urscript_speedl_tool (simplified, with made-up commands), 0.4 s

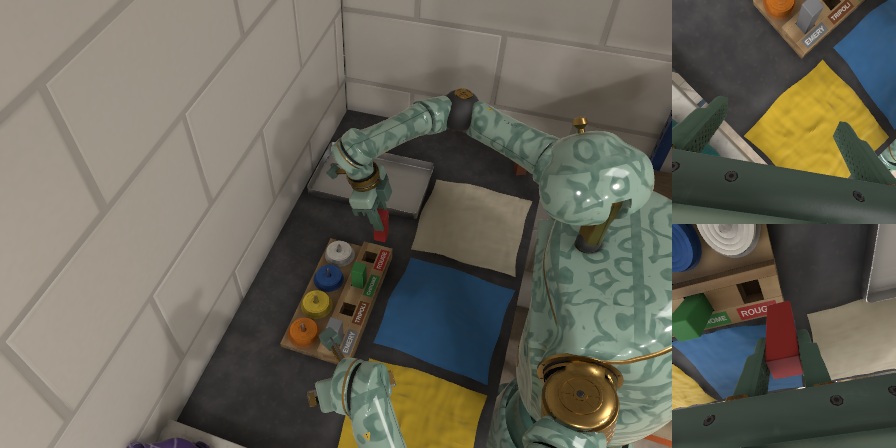R 46 1050 888, 26 96 -8, 34 -2 94, 28. L -31 978 452, -11 90 42, 97 1 25, 110. Base. Camera 1987, -4 77 64, 100 5 0

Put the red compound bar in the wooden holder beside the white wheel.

right: speedl(in_tool([0.047, -0.075, 0.044, 0.00, 0.00, 0.00]), a=5)
right: rq_move(200)
left: speedl(in_tool([0.000, 0.000, 0.000, 0.00, 0.00, 0.00]), a=5)
left: rq_move(0)
set_base([0.000, 0.000, 0.000])
